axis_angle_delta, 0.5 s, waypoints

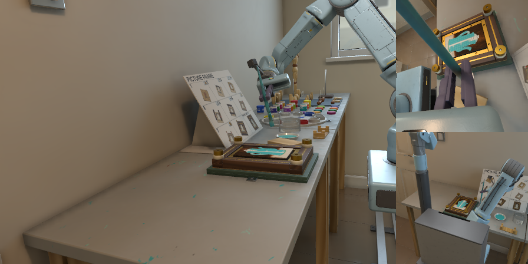R 491 58 180, -8 89 -45, 98 -2 -21, 9. Base. Camera 204 1108 304, 44 -87 -20, -90 -44 -7

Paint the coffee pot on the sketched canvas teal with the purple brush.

position: -2.4 -11.6 0.3; rotation: -0.48 -0.87 0.10 9.9; gripper: 0.0
